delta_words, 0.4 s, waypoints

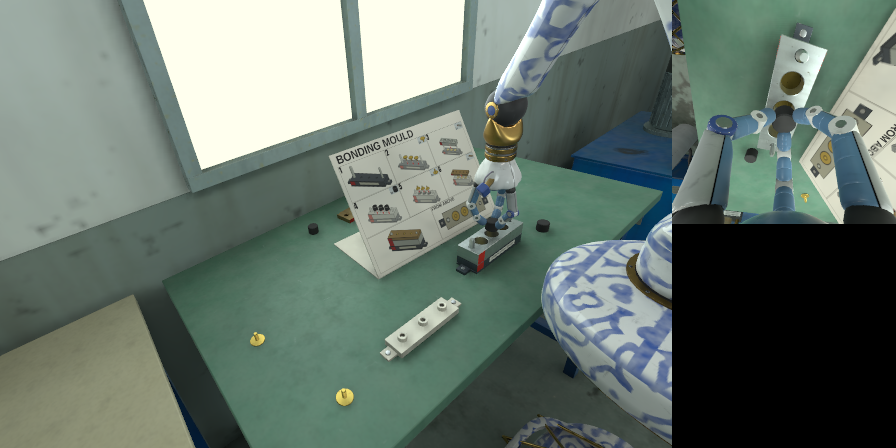R 300 460 703, 0 100 -1, -38 1 93, 24, tips 0 -20 146, 17 10 146, -18 11 146. Base. Camera 1375, -6 52 85, 99 12 0

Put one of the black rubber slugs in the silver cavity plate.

R down 2 tipaway 0 close 15t500504498i495498498m506497498 B500500500
